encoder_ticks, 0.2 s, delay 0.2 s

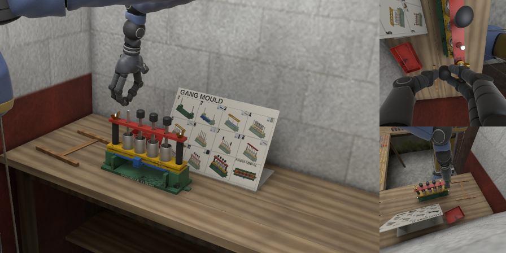R joints 98 37 -112 116 -63 -1 -7, 673 -105 261, 2 16 -99, -99 10 -1, 17, tips 0 -19 176, 15 22 178, -15 20 178. Torso joints 892. Base. Camera -565 -1238 860, 76 52 -39, 58 -81 6
3165,2469,776,3365,1332,2039,1969,17,0,-19,176,15,22,178,-15,20,178,892,0,0,2048

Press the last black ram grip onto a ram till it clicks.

3193,2527,764,3427,1329,2067,1837,2,0,6,164,15,0,170,-15,0,170,893,0,0,2048
